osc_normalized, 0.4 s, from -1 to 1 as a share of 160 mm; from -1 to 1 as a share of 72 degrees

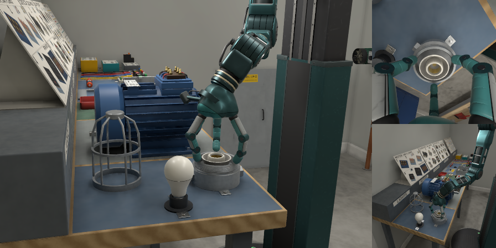R 356 239 73, 0 0 -100, -100 -2 0, 84, tips 0 -48 152, 43 25 152, -46 26 152. Base. Camera 786 1007 387, -40 -88 -27, -91 41 2

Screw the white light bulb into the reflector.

[0.161, 0.105, 0.226, 0.001, -0.011, 0.016, -0.06, 0.000, 0.000, 0.000, -0.028, -0.014, 0.000, 0.031, -0.021, 0.001, 0.000, 0.000, 0.000]
